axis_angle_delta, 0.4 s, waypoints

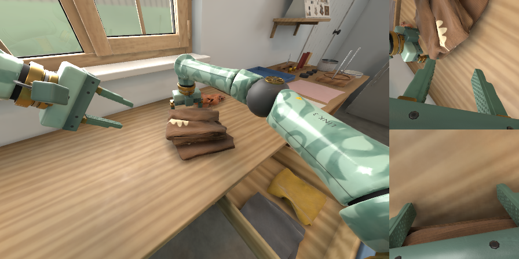R 748 -197 799, 7 0 -100, -8 -100 -1, 110. L 584 29 961, 27 -67 -70, -26 65 -72, 50. Base. Head -23 40. Camera 266 -33 1138, 70 -30 -64, -39 -92 0

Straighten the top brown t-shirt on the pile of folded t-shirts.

right position: -1.0 0.5 0.0; rotation: 0.22 0.50 0.84 2.1
left position: 0.0 0.0 0.0; rotation: 0.33 0.46 -0.82 0.2
base: 0.0 0.0 0.0
